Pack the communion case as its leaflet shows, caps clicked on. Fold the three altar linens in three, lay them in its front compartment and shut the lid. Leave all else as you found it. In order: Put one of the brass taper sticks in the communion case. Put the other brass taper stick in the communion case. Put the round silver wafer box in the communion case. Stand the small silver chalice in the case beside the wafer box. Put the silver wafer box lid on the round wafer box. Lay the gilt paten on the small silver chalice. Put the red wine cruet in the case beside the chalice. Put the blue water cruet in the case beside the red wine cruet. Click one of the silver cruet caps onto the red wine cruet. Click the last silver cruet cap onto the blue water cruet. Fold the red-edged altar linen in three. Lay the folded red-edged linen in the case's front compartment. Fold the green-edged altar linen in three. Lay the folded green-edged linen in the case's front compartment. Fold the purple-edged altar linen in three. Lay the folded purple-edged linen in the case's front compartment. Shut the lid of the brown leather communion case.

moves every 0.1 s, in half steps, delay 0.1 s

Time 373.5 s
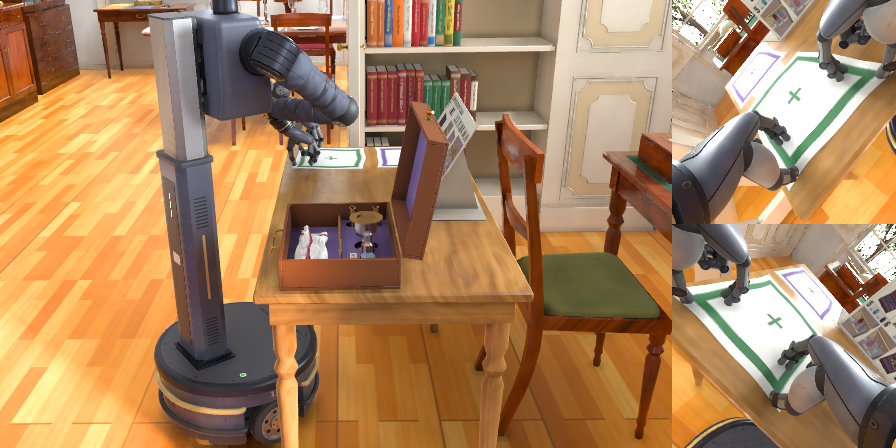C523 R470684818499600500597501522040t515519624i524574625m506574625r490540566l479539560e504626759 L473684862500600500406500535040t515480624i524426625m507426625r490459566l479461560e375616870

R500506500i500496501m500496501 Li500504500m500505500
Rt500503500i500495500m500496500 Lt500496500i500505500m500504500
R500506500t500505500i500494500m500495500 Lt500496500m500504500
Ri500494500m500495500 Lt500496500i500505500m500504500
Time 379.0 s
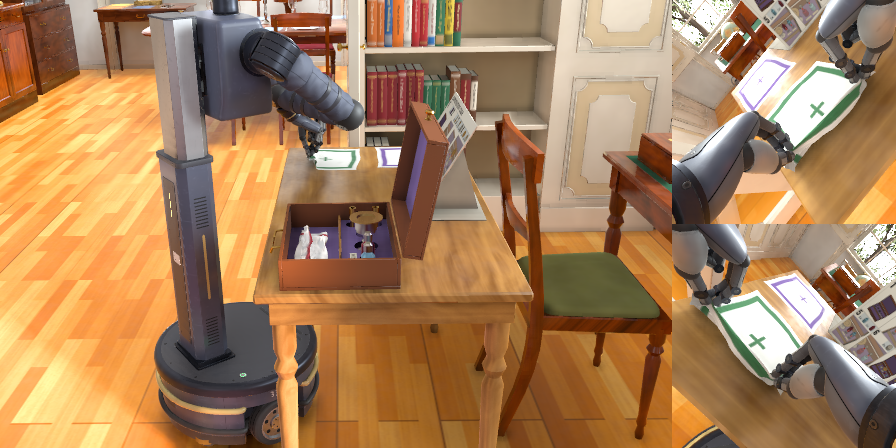C523 R478673818499600500597501523000t515539625i525549625m506550626r490543556l478542551e509627753 L481673861500600500406500535000t518457624i523443624m507450626r490457556l478458551e381616872

R508496500 L506494500
hold
hold
hold
R502498498 L502498498
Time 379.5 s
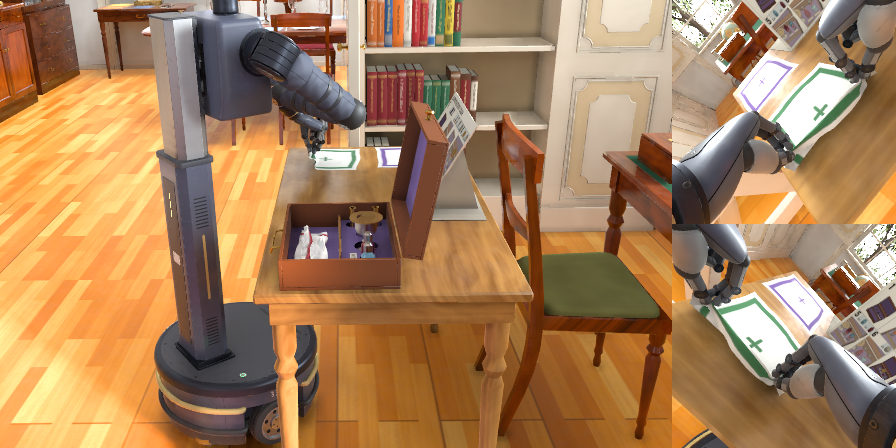C523 R479673818499600500597501523000t515539625i525549625m506550626r490543556l478542551e509627753 L482673861500600500406500535000t518457624i523443624m507450626r490457556l478458551e381616872

R504494498 L504494498
R506488498 L508488500
R508482498 L512482500
R514476498 L516476500
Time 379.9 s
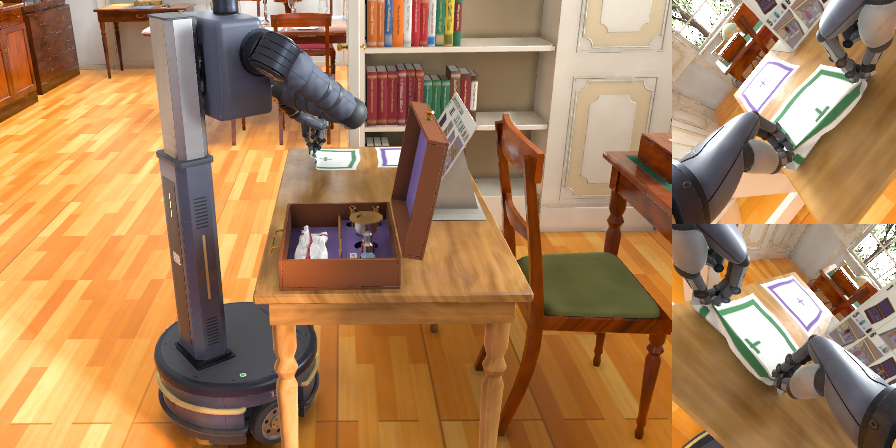C523 R480670817499600500597501523000t515539625i525549625m506550626r490543556l478542551e511626753 L483670861500600500406500535000t518457624i523443624m507450626r490457556l478458551e383616872

R520474498 L518474498
R524472496e522480496 L524472498
R526472496e526472498 L528472498
R528476498e530466498 L530474498
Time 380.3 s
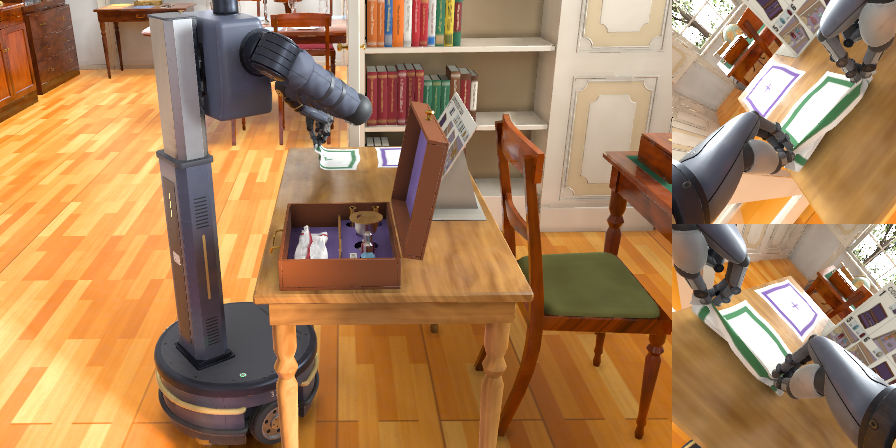C523 R485664817499600500597501523000t515539625i525549625m506550626r490543556l478542551e515622752 L488664860500600500406500535000t518457624i523443624m507450626r490457556l478458551e388616873

R530480498e532460498 L530480498
R532484496e532458496 L532484498
R532490496e530460492 L532490498
R536496494e526472486 L536494498
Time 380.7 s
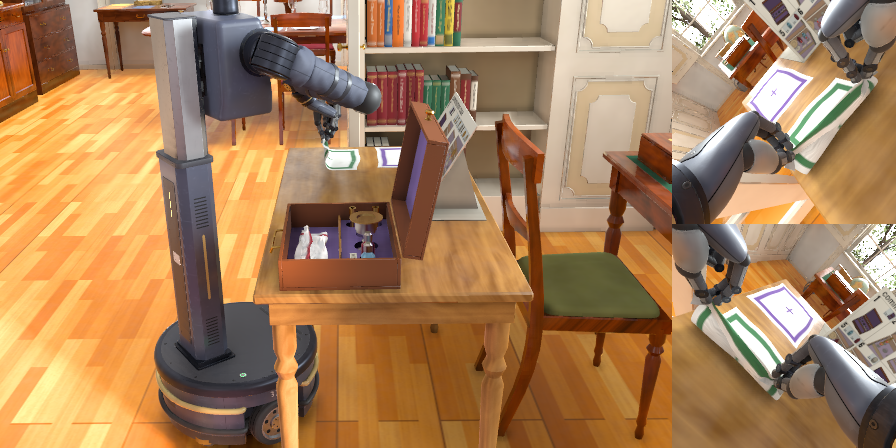C523 R492661816499600500597501522000t515539625i525549625m506550626r490543556l478542551e522613751 L495661860500600500406500535000t518457624i523443624m507450626r490457556l478458551e395617873

R538498496 L540498497
R542500495 L542500495
R546500495 L544500495
R544500495 L542502495
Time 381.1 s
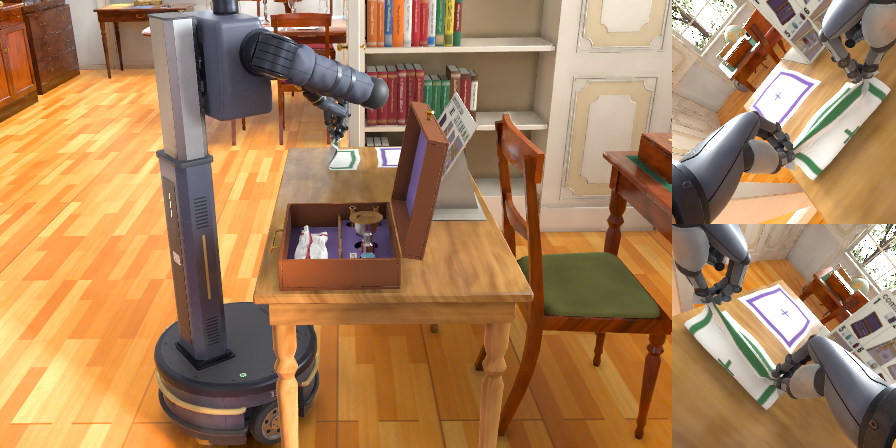C523 R501661815499600500597501523000t515539625i525549625m506550626r490543556l478542551e527610746 L504661859499600500406500535000t518457624i523443624m507450626r490457556l478458551e404618871

R540502495 L540502495
R536506496 L536504498
R534510496 L534508498
R532516496 L532516498
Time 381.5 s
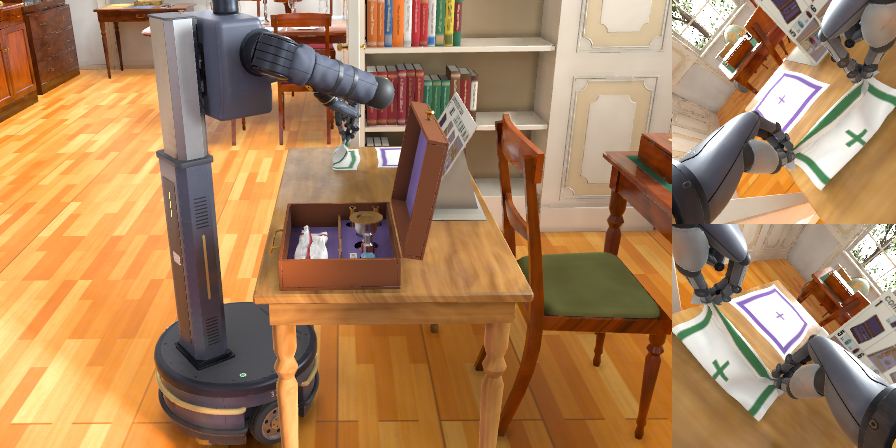C523 R510662814499600500597501522000t515539625i525549625m506550626r490543556l478542551e530609741 L513662858500600500406500535000t518457624i523443624m507450626r490457556l478458551e412619869

R530522496 L530522498
R526526496e506500486 L526524498
R520528496e504500490 L522526498
R512526498 L514526500
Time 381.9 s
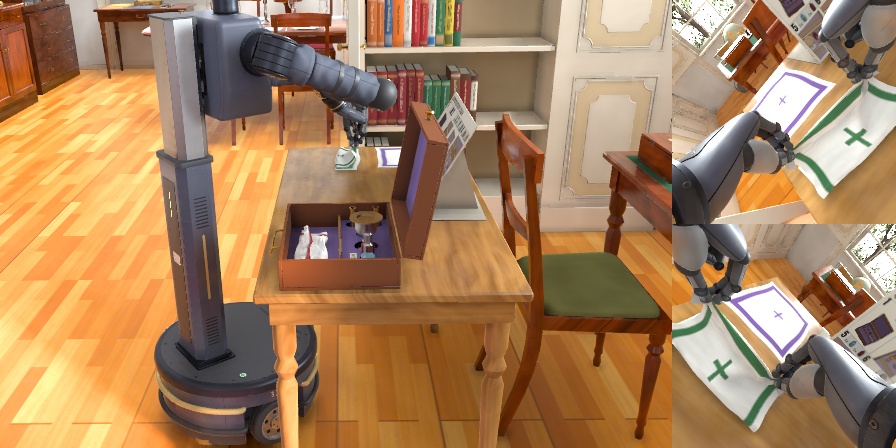C523 R515667814499600500597501523000t515539625i525549625m506550626r490543556l478542551e531610738 L519667857500600500406500535000t518457624i523443624m507450626r490457556l478458551e418621866

R506526498 L506526500
R502524500 L502524500
R500524500 L500524500
R500520498 L500520500
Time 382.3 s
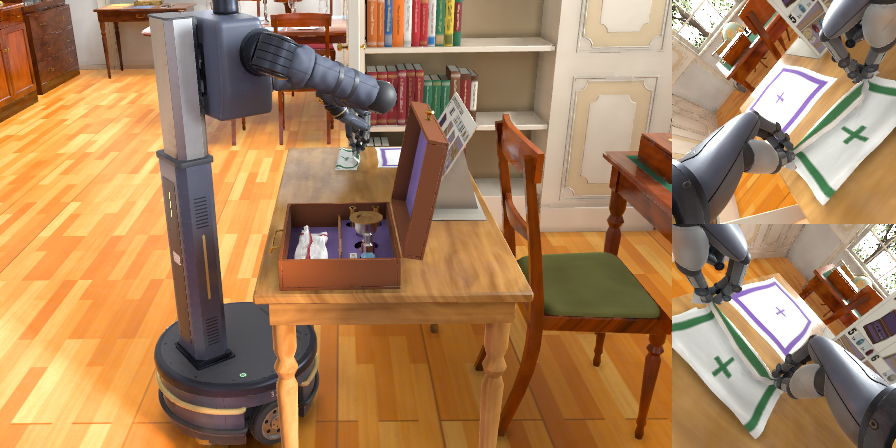C523 R516673814499600500597501522000t515539625i525549625m506550626r490543556l478542551e530612737 L520673857500600500406500535000t518457624i523443624m507450626r490457556l478458551e419623865

R500516498 L500516500
R500510500 L500512500
R500506500
L500502500
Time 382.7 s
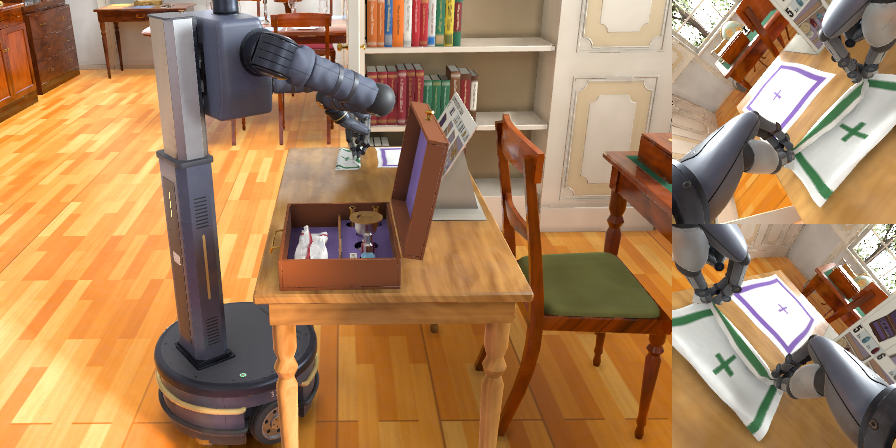C523 R516675814499600500597501523000t515539625i525549625m506550626r490543556l478542551e529613737 L520675857500600500406500535000t518457624i523443624m507450626r490457556l478458551e419624864

R500502498
hold
hold
R498500500 L498500500
R496500500 L496500502
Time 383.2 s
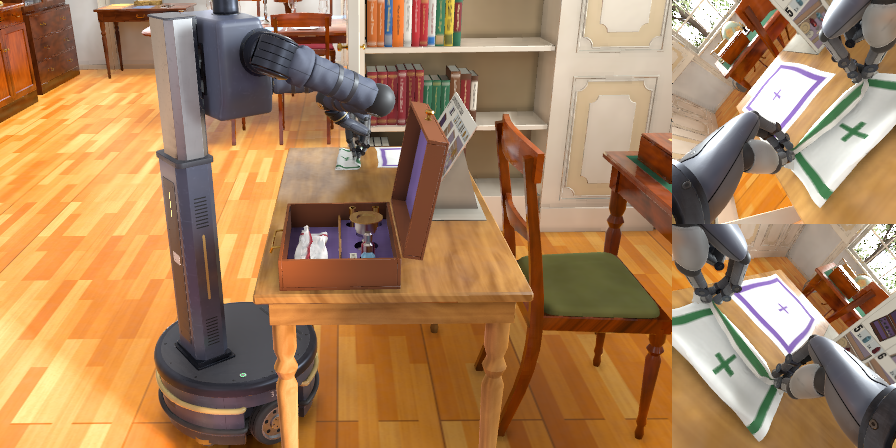C523 R516676814499600500597501522000t515539625i525549625m506550626r490543556l478542551e529613737 L520675857500600500406500535000t518457624i523443624m507450626r490457556l478458551e419624864

R492500500 L492502502
R488502500 L488502500
R484506500 L484504502
R480508502 L482508502
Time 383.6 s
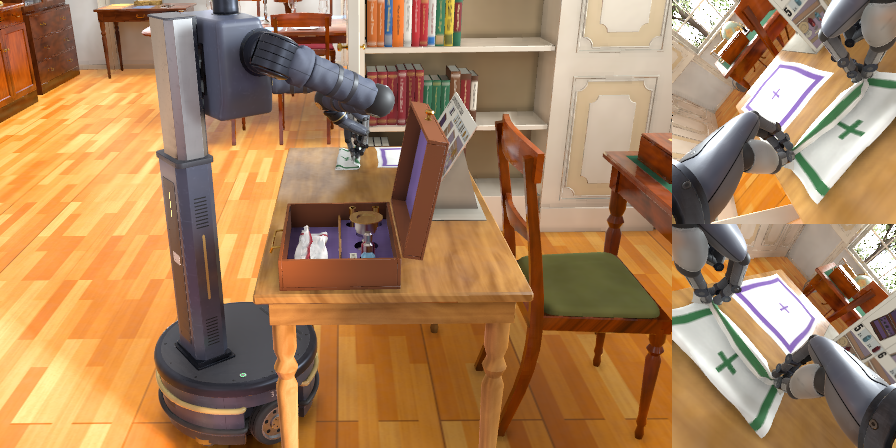C523 R514676814499600500597501522000t515539625i525549625m506550626r490543556l478542551e528614738 L518676857500600500406500535000t518457624i523443624m507450626r490457556l478458551e417625865

R478510502 L480512502
R480514502 L480514502
R482516502 L482516502
R484516500 L486516502
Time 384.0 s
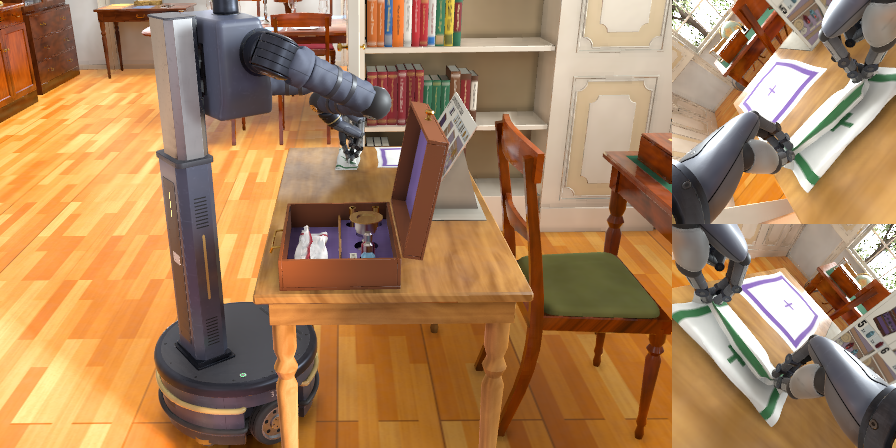C523 R510679814499600500597501522000t515539625i525549625m506550626r490543556l478542551e526617740 L513679858500600500406500535000t518457624i523443624m507450626r490457556l478458551e412626865

R490514500 L490514500
R496512500e498500504 L494510500
R498508498 L498508500
R500504500 L500506500
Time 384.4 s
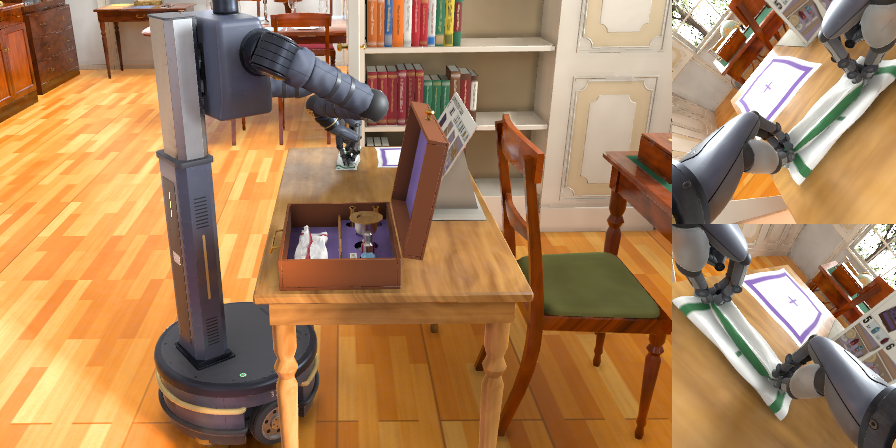C523 R508682814499600500597501522000t515539625i525549625m506550626r490543556l478542551e525618741 L511681858500600500406500535000t519457624i523443624m507450626r490457556l478458551e411627865

R500504500 L500504500
hold
hold
hold
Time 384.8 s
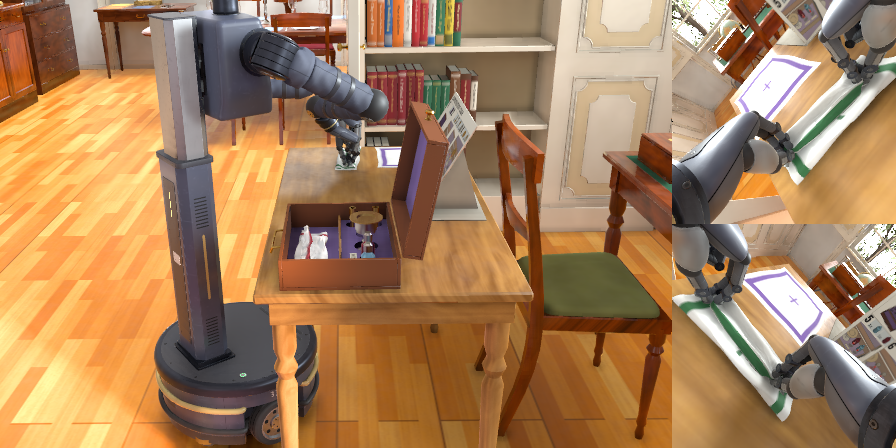C523 R508682815499600500597501522000t515539625i525549625m506550626r490543556l478542551e525618741 L511682858500600500406500535000t519456624i523443624m507451626r490457556l478458551e411627865

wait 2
R500502500 L500504502
R500508500 L500508502
R500510498
hold
L500502500
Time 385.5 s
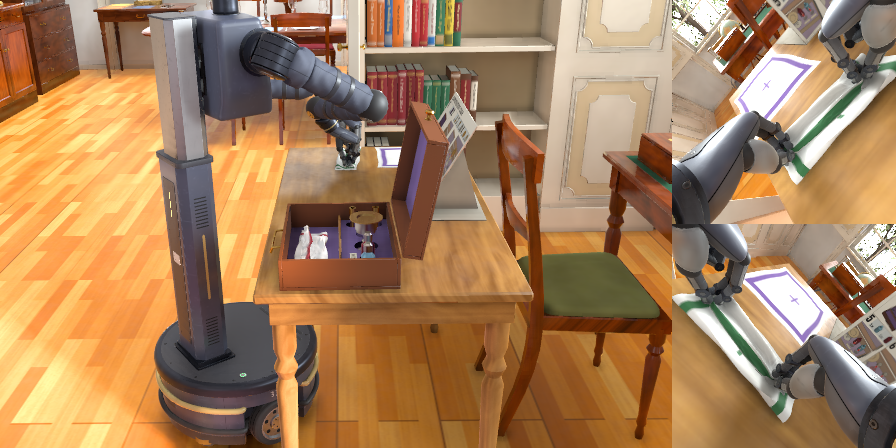C523 R508683815499600500597501522000t515540625i525549625m506550626r490543556l478542551e525618741 L511683858500600500406500535000t519456624i523443624m507451626r490457556l478458551e411627864

L500504500
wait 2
Lt497491496m499505497
R496504500t500507497i499500499m500500498r500499502l500499501 L498502502t497498498i500499500m500498499r500500502l500501501
R494504500t500493499i500512501m501513500r500499504l501498505 L496502502t496512500i500491501m500486500r500501503l501502506
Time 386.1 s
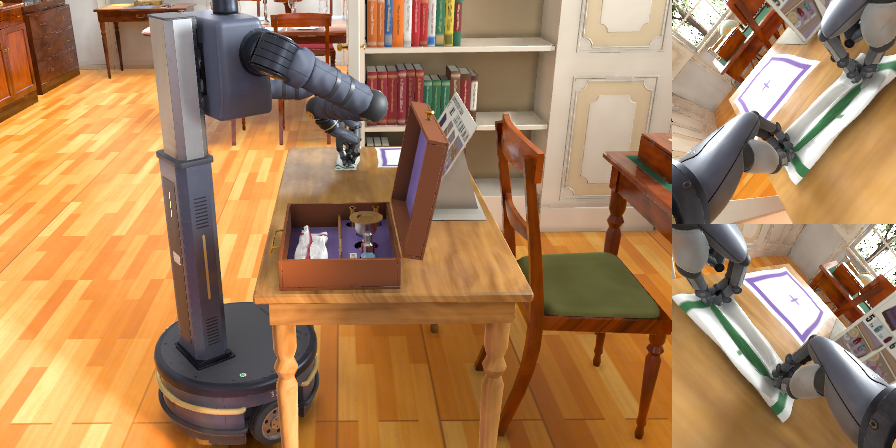C523 R508683815499600500597501522000t515540625i525550625m506550626r490543556l478542551e524618741 L511683858500600500406500535000t519456624i523442624m506451625r490458556l478459551e411627864

R494504498t500483499i500520500m500517499r500497507l500499505 L496502502t496521501i500486501m500482500r500502508l501502505
R494502500t500481500i499521500m500520500r500498507l501499507 L496500500t496522501m500479501r500501505
R496502500t500483500i498518499r500499505 L496500498t499513500i500493500m499484500l500500502
R496502500t499489500i498512499m500506501l501499503 L494500500t499507500m500493500r500500502
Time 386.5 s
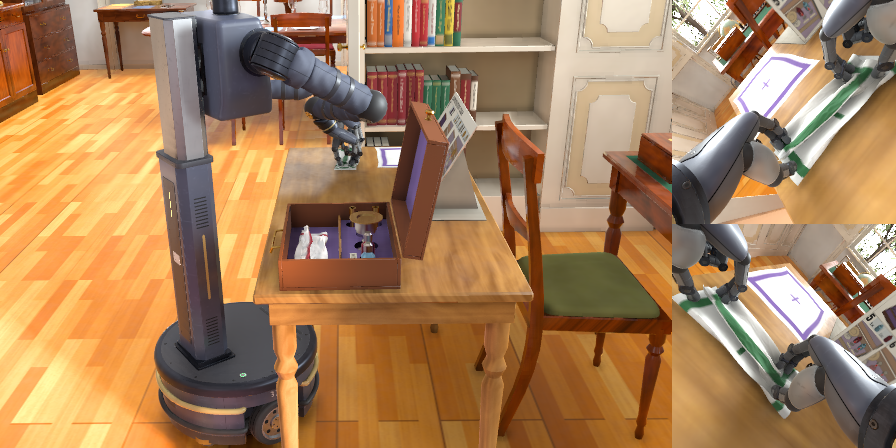C523 R507683815499600500597501522032t516524624i524571625m506571625r490540565l479539559e524619741 L510683858500600500406500535033t515477624i523429625m506428625r490459563l479461556e410627864

R494502500t499491500i499508499r500500502 L494500502t500505500l500500502
R492502500r500500501 L494500502m500501500r500500502
R494502500t500505500i500501501m500501500 L494502500t500501500m500502500r500500502l500500502
R494504500t501514499i501496501m500497499r500500498l500500498 L496504500t500495499m500501500
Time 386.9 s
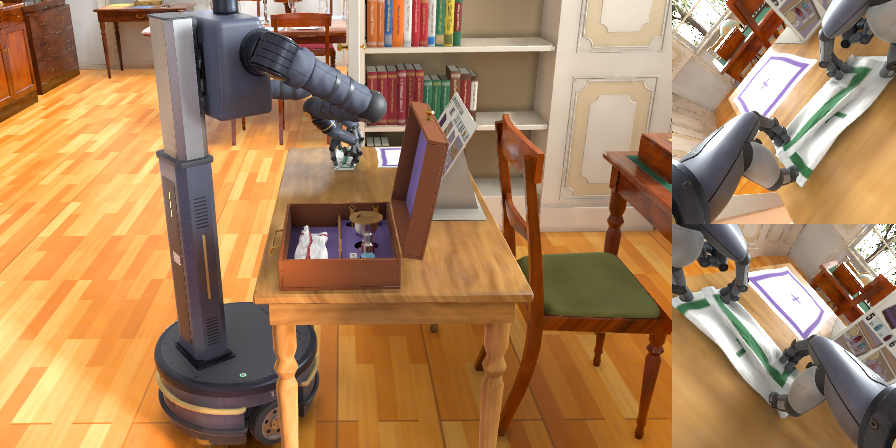C523 R506683815499600500597501522043t515517624i523579624m506572625r490540566l479539560e523619742 L509683858500600500406500535039t515481624i523428625m506427625r490459565l478461558e409627865

R494504500t501517498i500493500m500495499r500500497 L496502500t501490499i500502500m500502500r500500499l501500499
R494504500i500494500r500500497l501500497 L494504500t501487498i500504499m500503499r500500497l501500497
R494504500i500496500r500500497 L494504500m500503499
R494504500t500501500r500500497l501501497 L494504502i500503500m500503500r500500497l501500498
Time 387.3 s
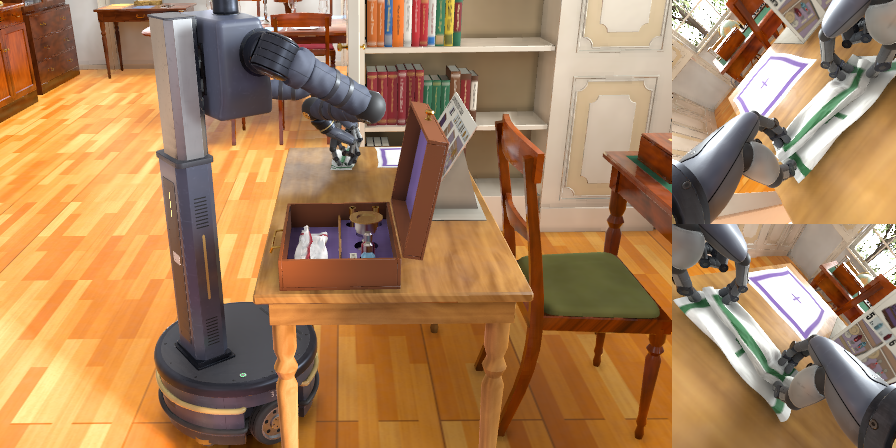C523 R505683815499600500597501522021t516534622i523573625m506567624r490540563l479539557e523620742 L508684858500600500406500535024t516469623i523431624m506430624r490459563l479461557e408627865

Rt500498501r500500497 Lt499501501i500501501m500501501r500500497l500500498
Rt499497501i500499500r500501498l500501498 Lt499503501l500500498
Rt499497501m500500501 Lr500499498l500499498
Rt500497501r500501500l500500501 Lt500502501i500501500l500499500
Rm500501501r500500502 Lt500502501r500500501l500500501
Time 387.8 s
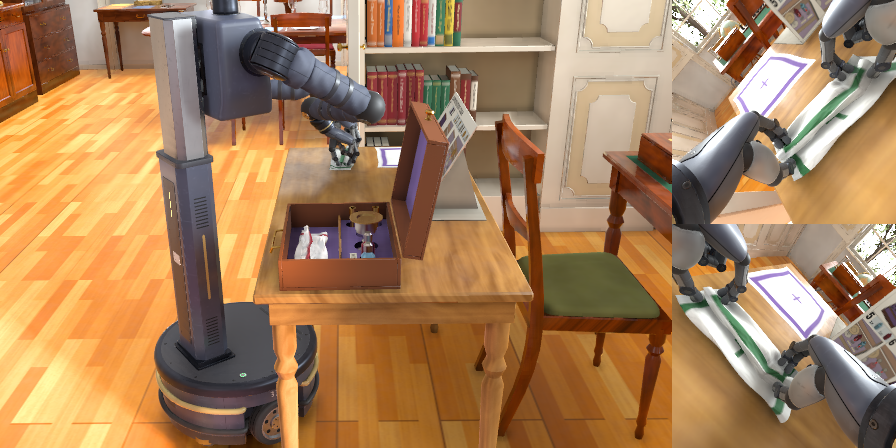C523 R504683815499600501597501522025t515530624i523573625m506567625r490541560l479540555e523620742 L508683859500600500406500535025t515471624i524431625m506431625r490459560l479460554e407627865

Rl500499502 Ll500501502
Rt500499500r500500502l500499502 Lr500500502l500501502
Rt500499500r500500502 Lr500500502l500500502
R500502500r500500502l500500502 L500502500t500501500
R500498500t500499500 L500498500r500500502l501500502
R500496500r500500501 L500494500
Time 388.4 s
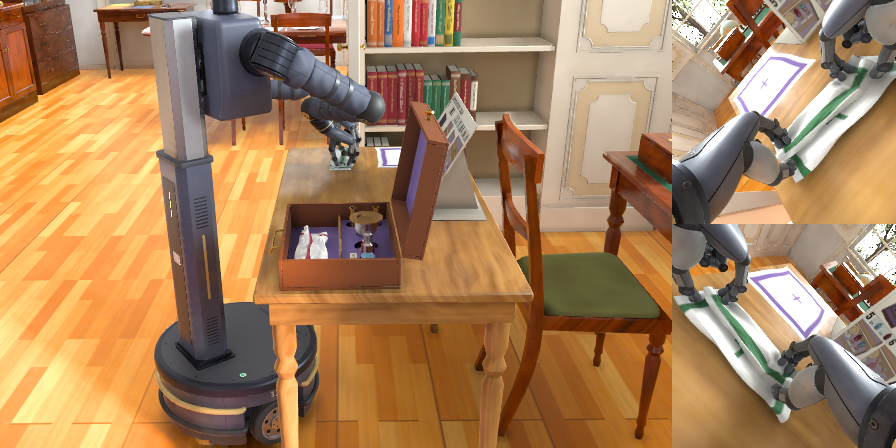C523 R504683815499600500597501523026t515529624i523573625m506568625r490541564l478539558e523620742 L507683858500600500406500535026t515472624i524432625m506431625r491459563l479460557e407627865

R500494500t500493500m500504500r500500502l500500502 L500492502
R500494500m500504500
Rr500500502 Lt500506500i500496500m500497500r499500502l500500501
hold
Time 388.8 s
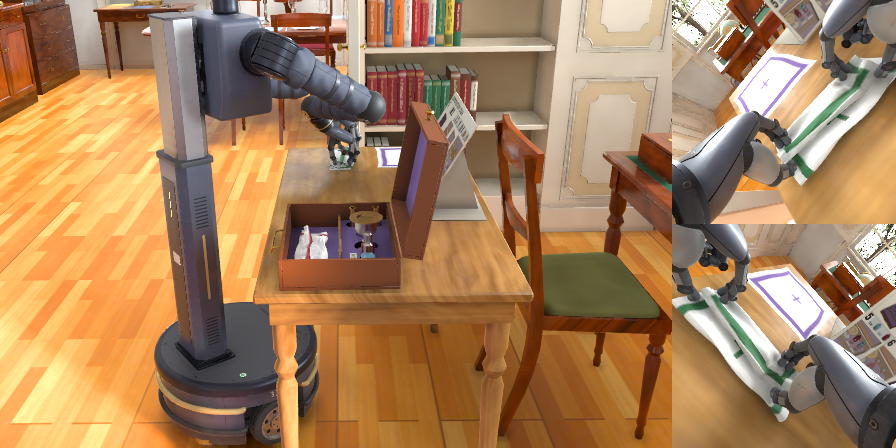C523 R504682815499600500597501523035t515522624i523572625m506572625r490541566l478539560e523619742 L507682859500600500406500535028t515474624i523431625m506430625r490459565l479461559e407627865

Lr500501501
Rt500504500i500498500m500496500 Lt500495500i500504500m500504500
Ri500497500m500495500 Lt500495500i500504500
Ri500497500m500495500 Lt500495500i500504500m500504500
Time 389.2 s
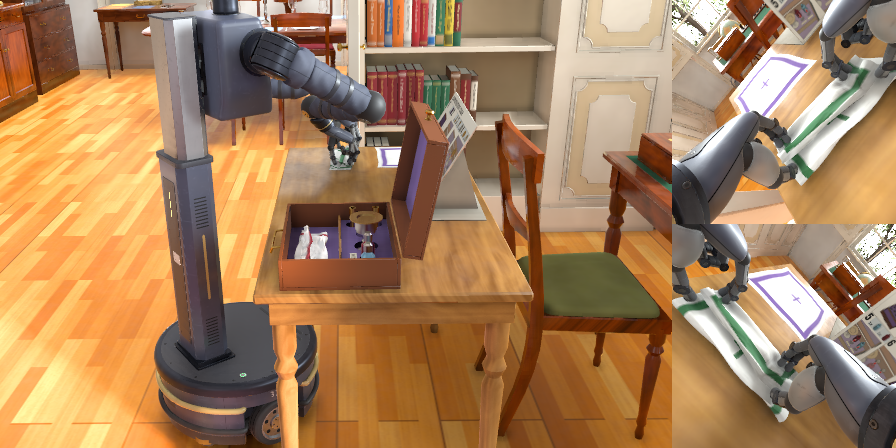C523 R504682815499600500597501523030t515525624i523571625m506569625r490540566l478539560e523619742 L507682859500600500406500535028t515474624i524432625m506431625r490460566l479461559e407627865

Rt500503500i500497500m500495500 Lt500496500i500504500m500504500
Ri500497500m500495500 Li500504500m500504500
Rt500503500i500497500m500495500 Lt500497500i500504500m500504500
Rt500503500i500497500m500495500 Lt500497500i500504500m500504500
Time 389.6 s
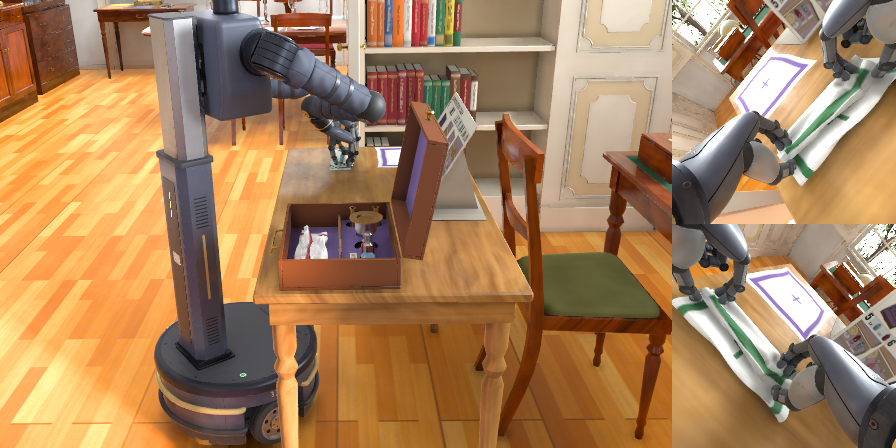C523 R504682815499600500597501523022t515527624i523567625m506562625r490540566l478539560e523619742 L507682859500600500406500535019t515470624i524436625m506436625r490460566l479461559e407627865

Ri500497500m500495500 Lt500497500i500504500m500504500
Rt500503500i500497500m500495500 Lt500496500i500504500m500504500
Rt500503501i500497501m500495500 Lt500496500i500504500m500505500
Rt500503501i500497501m500495500 Lt500496500i500504500m500505500
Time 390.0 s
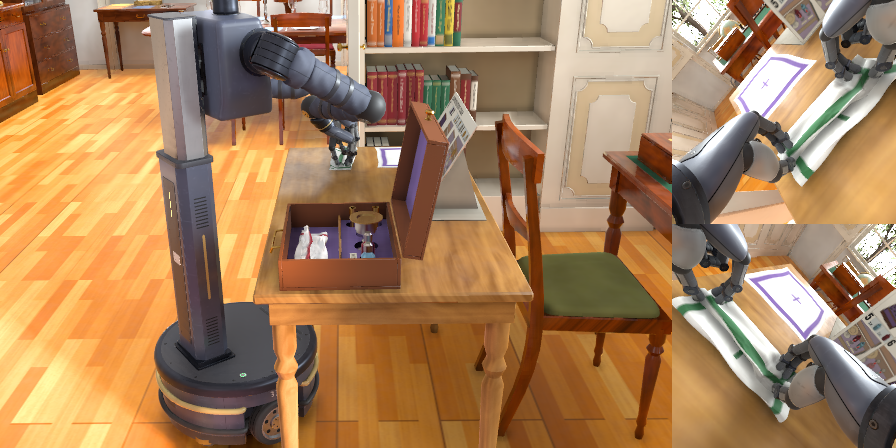C523 R504682815499600500597501523014t515531624i523563625m506556625r490540566l478539560e523619742 L508682859500600500406500535010t515466624i524441625m506441625r490460566l479461559e407627865

Rt500504500i500495500m500495500 Lt500496500i500504500m500505500
Rt499506500i500494500m500495500 Lt500496500i500505500m500505500
Rt499506500i500494500m500495500 Lt500496500i500505500m500505500
Rt500505500i500494500m500495500 Lt499496500i500505500m500505500
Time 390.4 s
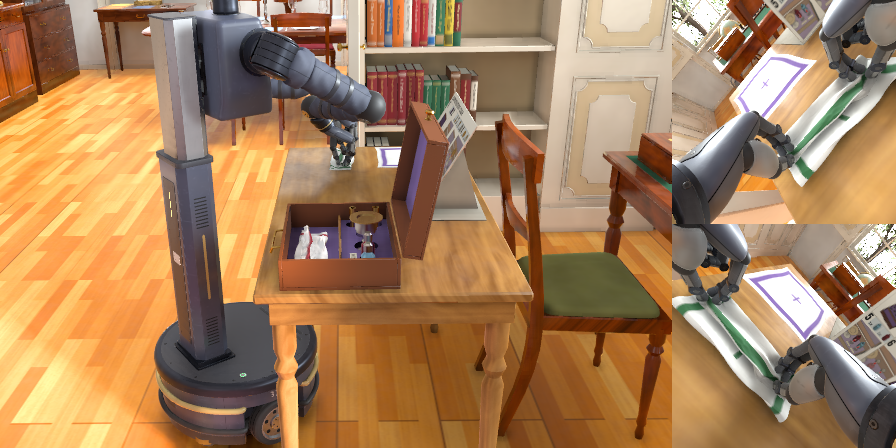C523 R504682815499600500597501523002t515536625i523557626m506550626r490540566l478539560e523619742 L507682859500600500406500535000t516461624i524446626m506447625r490460566l479461559e407627865

Rt500506500i500493500 Lt499495500i500505500m500505500
Rt500508499i500493499 Lt500493500i500506499m500505500
Rt500509499i500493499 Li499504499m500503499
Rt500507498i500498499m500496498 Lt500490497i498505498m499505497
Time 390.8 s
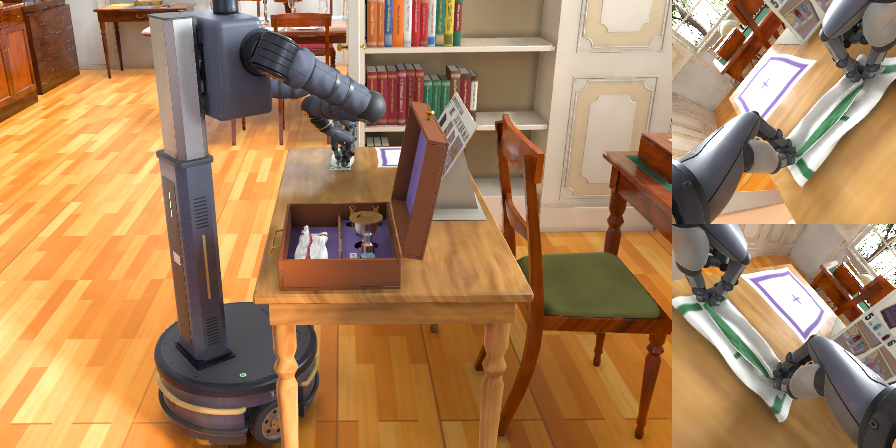C523 R504682815499600500597501523000t515539626i524550626m507550627r490540566l478539560e523619742 L508682859500600500406500535000t516461626i525450626m507449627r490460566l479461559e407627865

Rt500510497i499496499m499494497r500500499l501500499 Lt500485495i498507498m499508496r500500497l500500498
Rt501515495i498495498m499492495r500500497l501500497 Lt501482494i497509496m499510495
Rt501516494i498495498m499491495 Lr500500497l501500497
Rr500500497l501500497 Lr500500497
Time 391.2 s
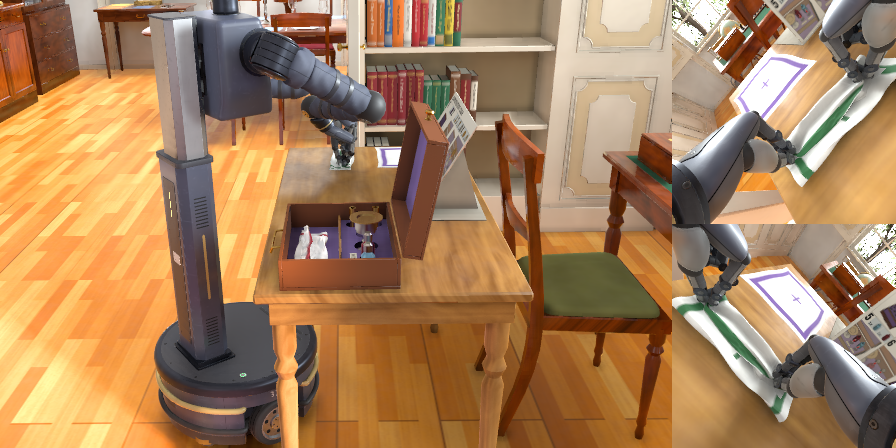C523 R504682815499600500597501523000t515540626i524549625m508550627r490540564l479539557e523619742 L507682859500600500406500535000t516462626i524452625m507450627r490460563l479461557e407627865

Rr500500497 Lr500500497l501499498
Rl500500498 Lt501481494r500500497l500500498
Rr500500497l500500498 Lr500500497l500500498
Rl500500498 Ll500500498
Rr499500497l500501498 Lr500499498l500499498
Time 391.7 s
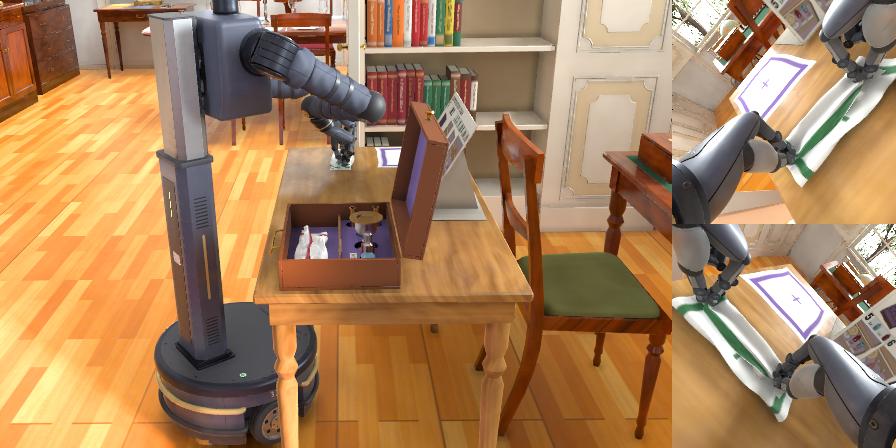C523 R504682815499600500597501522000t516540625i524549625m508549627r491540560l479539554e523619742 L507682859500600500406500535000t515462626i523453625m507450627r491460559l479460554e407627865

Rl500501498 Ll500499498
Rr500501498l500501498 Lr499499499
Lr499499499l500499499
Rr500501499l500501499
Rr499501499 Lr500499499
Lr500498499
Rr500502499
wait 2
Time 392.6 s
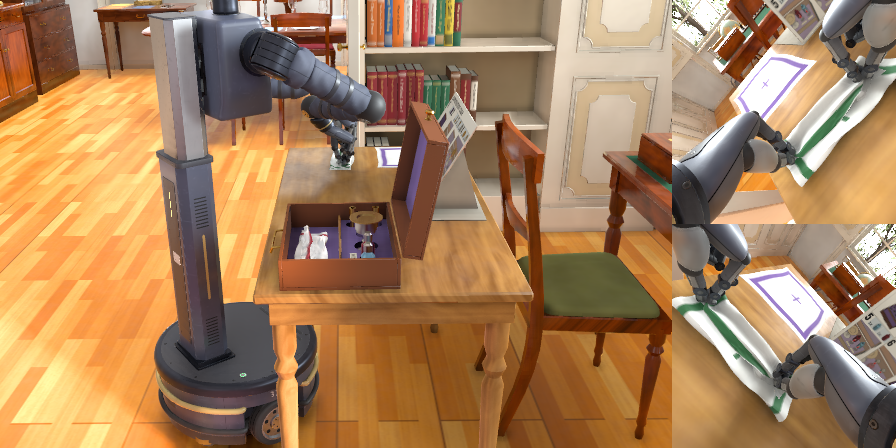C523 R504682815499600500597501522000t516540625i524549625m508549627r490543556l478541551e523619742 L507682859500600500406500535000t515462626i523453625m507450627r490457556l478458551e407627865

hold
R498498500 L496498500
R494494500 L490496500
R492492500 L488494502
R492494500m497492496 L490492500
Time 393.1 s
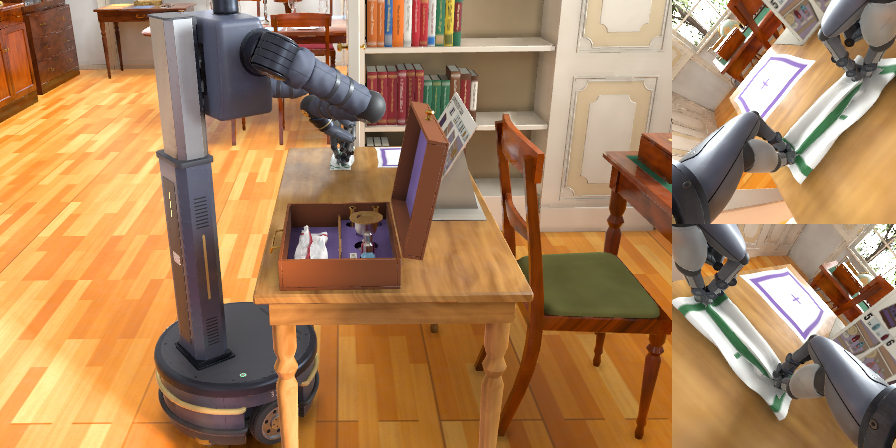C523 R503681815499600500597501522000t516540625i523549625m508549627r490543556l478541551e523619743 L506681859500600500406500535000t515461626i522456623m507450627r490457556l478458551e405626866

R492494500 L490492500
R494494500 L490494500
R496496500 L494496500
hold
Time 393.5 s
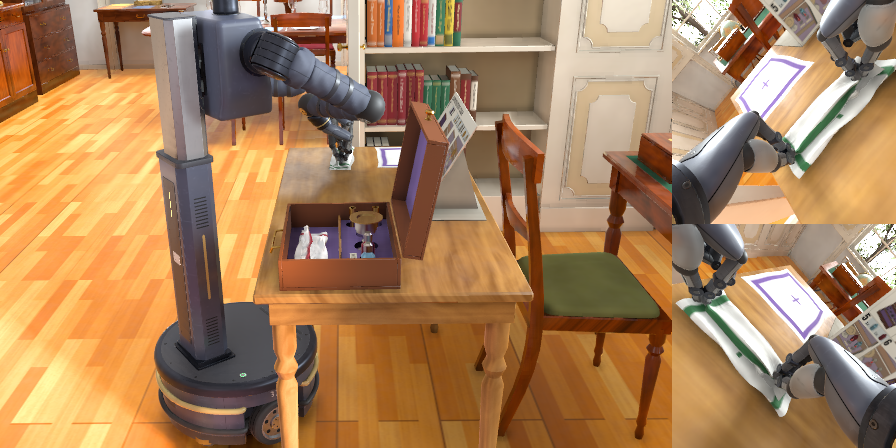C523 R502680815499600500597501522000t515542624i523549625m506549627r490543556l478541551e523619743 L504680859500600500406500535000t515462626i522455624m507450627r490457556l478458551e403626867

Rt501512496
hold
R500500500
Rt500505498i500501500m500499498r500499502l500499501 L498500500t500489497i502495502m499502497r500501502l500500501
R496498500t500492500i502511501m501511499r500499504l500499503 L496498500t500503499i502486503m499490499r500501504l501503503
Rt500483500i501516501m501521500r500497507l501498507 Lt499514499i502479502m499482500r500503507l501502507
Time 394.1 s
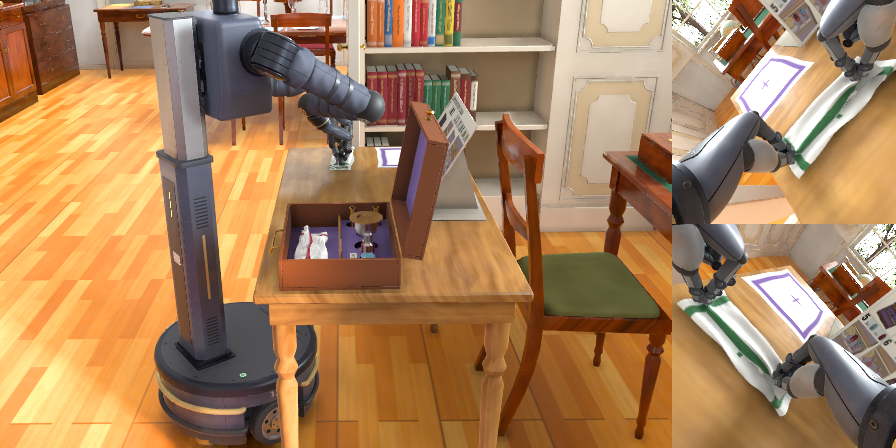C523 R502680815499600500597501522000t516542624i524551626m506551627r490542557l478541552e522619744 L504680859500600500406500535000t515460626i523452625m507448626r490458557l478459552e403625867

R496498500t500482500i500516500m500518499r500498507 L496498500t500517499i501481500m499483499r500502507
R496498500i499511499m500510499 Lt500512499i500487499m500490499l500500504
R496498500t500496500l500500502 L496498500i499494499
R496498500r500500502 L496498500r500500502l500500501
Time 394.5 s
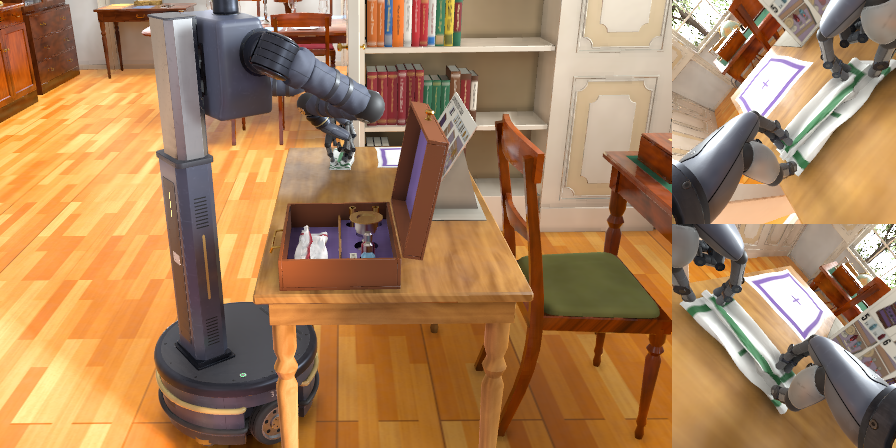C523 R501680815499600500597501523029t515525624i524568625m507570625r490540565l479539558e522619744 L503680859500600500406500535029t515475625i524432626m506431625r490460565l479461559e402625867

R496498500l500500501 L496498500
R496500500 L496498500
R496500500 L496498500
R496498500 L496498500
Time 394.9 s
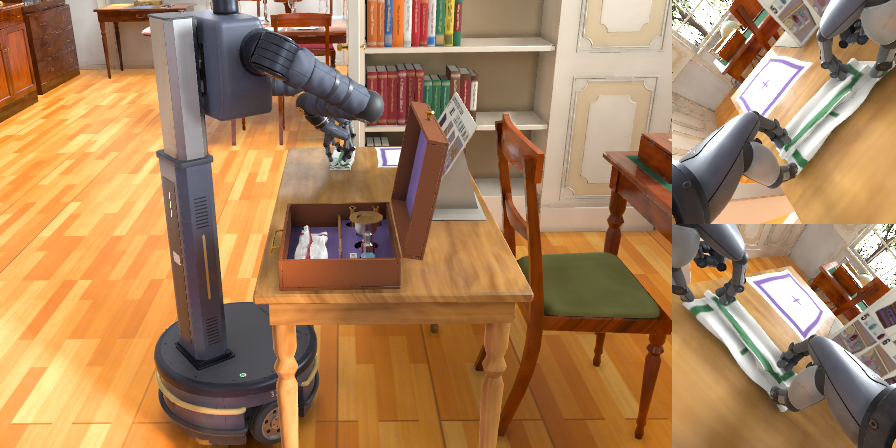C523 R500680815499600500597501523030t515525624i524569625m507570625r490540566l479539559e522620744 L502679859500600500406500535030t515476624i523431626m507430625r490460566l479461559e402625867

L496498500
R498498500
hold
hold
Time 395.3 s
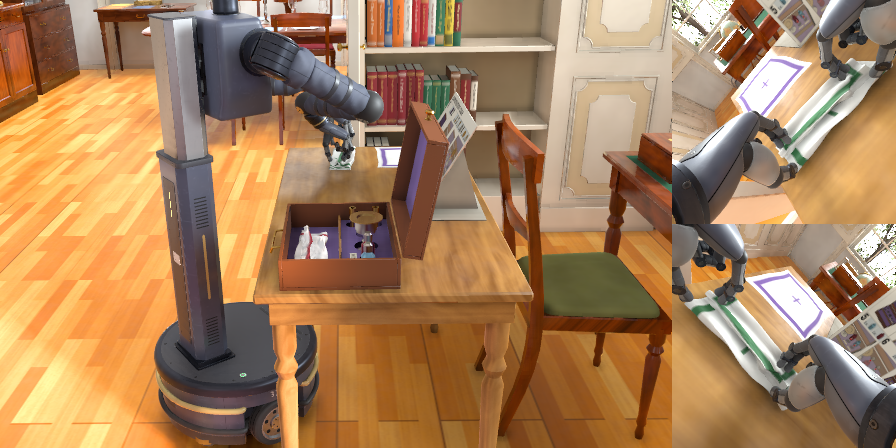C523 R499679815499600500597501522030t515525624i524569625m507570625r490540566l479539559e522620745 L501679859500600500406500535030t515476624i523431626m507430625r490460566l479461559e401625867

hold
L502500500t500502500i500498500m500498500
L504502498
L506502498
L510502498
L514504496
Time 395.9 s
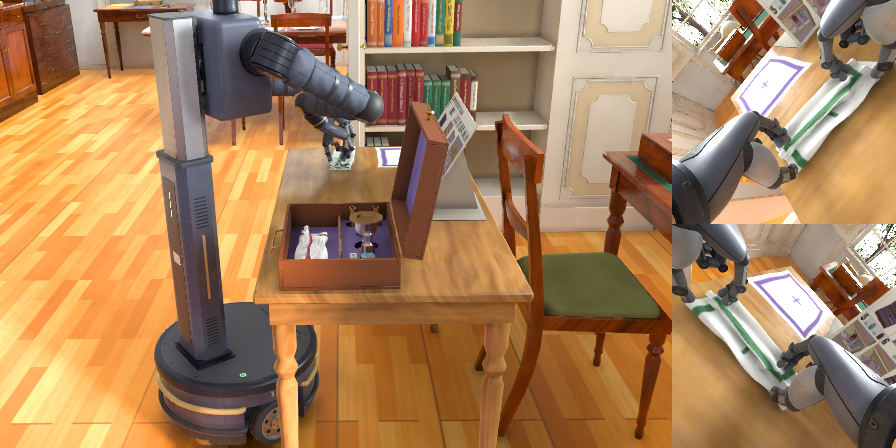C523 R499679815499600500597501523030t515525624i524569625m507570625r490540566l479539559e522620745 L503679859500600500406500535034t515478624i523429626m507428625r490460566l479461559e403625867

L516506494
L516506494
L514508496
L508510498
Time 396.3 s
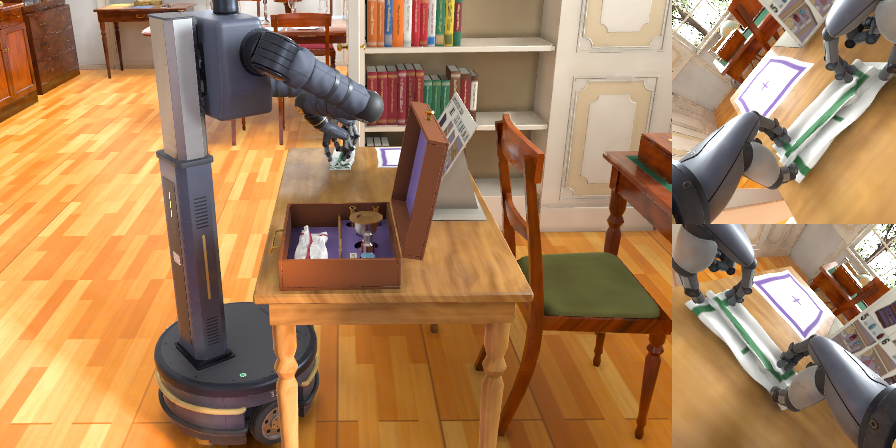C523 R499679815499600500597501523030t515525624i524569625m507570625r490540566l479539559e522620745 L506681858500600500406500535034t515478624i523429626m507428625r490460566l479461559e406626866

L504510500
L502508500
L500504500
hold
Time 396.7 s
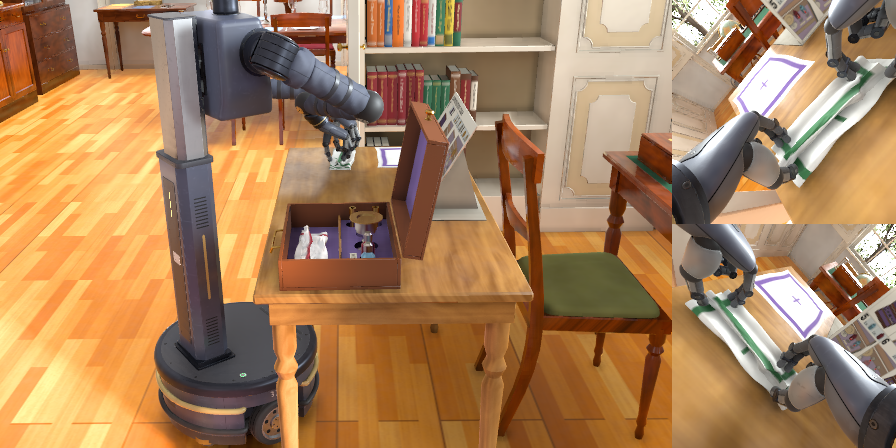C523 R499679815499600500597501523030t515525624i524569625m507570625r490540566l479539559e522620745 L507683858500600500406500535034t515478624i523429626m507428625r490460566l479461559e407627865

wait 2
Lt500495500i500506500m500504500
hold
Lt500495500i500506500m500504500
Lt500496500i500506500m500504500
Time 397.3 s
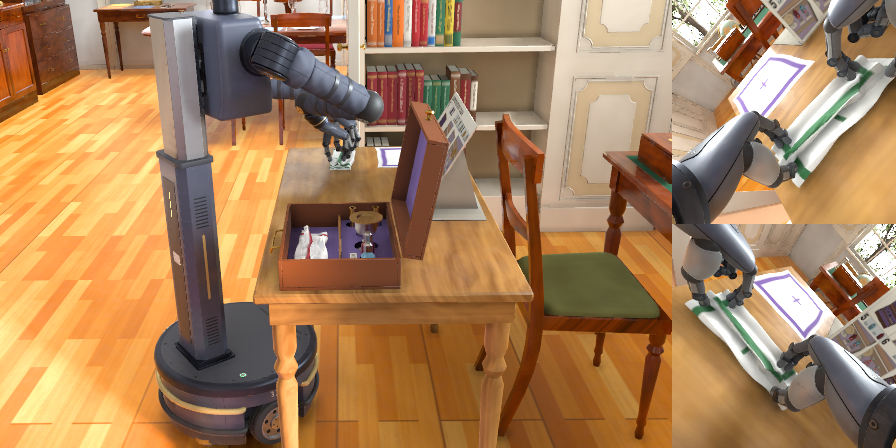C523 R499679815499600500597501523030t515525624i524569625m507570625r490540566l479539559e522620745 L507683858500600500406500535026t515474624i524434626m507432625r490460566l479461559e407627865

Lt500496500i500506500m500504500
Lt500496500i500506500m500504500
Lt500496500i500506500m500504500
Lt500496500i500506499m500504500
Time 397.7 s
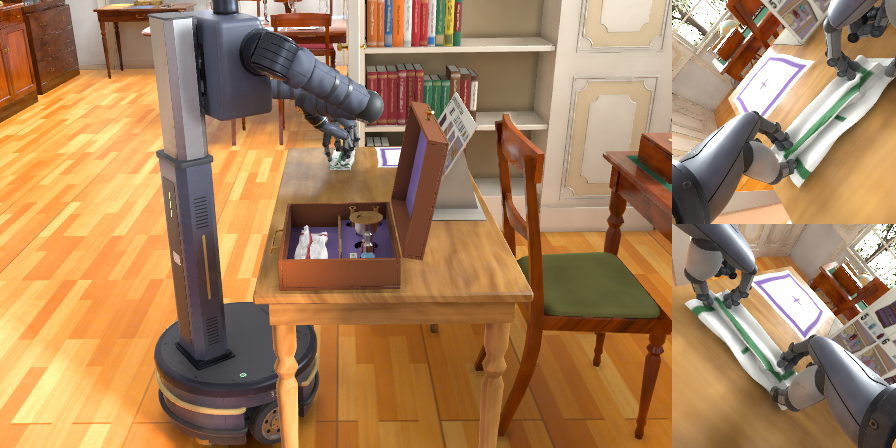C523 R499679815499600500597501523030t515525624i524569625m507570625r490540566l479539559e522620745 L507683858500600500406500535015t515469624i524441626m507437625r490460566l479461559e407627865

Lt500496500i500507499m500505500
Lt500496500i500506500m500505500
Lt500495500m500505500
Lt500495500i500505499m500505500
